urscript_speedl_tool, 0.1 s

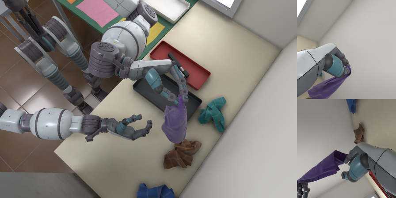R -21 840 205, 73 -62 30, 68 59 -43, 34, tips 21 31 153, 30 85 155, 6 86 154. L 91 554 203, 57 20 -80, -82 0 -58, 0, tips 21 -51 153, 30 -67 154, 7 -62 154. Base. Camera 1047, 0 94 34, 100 0 0

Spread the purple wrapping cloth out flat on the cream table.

speedl(in_tool([0.007, 0.005, 0.013, 0.11, 0.08, 0.20]), a=5) # right
rq_move(180) # right
set_thumb([0.000, 0.000, 0.000]) # right
set_index([0.000, 0.000, 0.000]) # right
set_middle([0.000, 0.000, 0.000]) # right
speedl(in_tool([0.000, 0.000, 0.000, 0.00, 0.00, 0.00]), a=5) # left
rq_move(255) # left
set_thumb([0.000, 0.000, 0.000]) # left
set_index([0.000, 0.000, 0.000]) # left
set_middle([0.000, 0.000, 0.000]) # left
set_base([0.000, 0.000, 0.00])
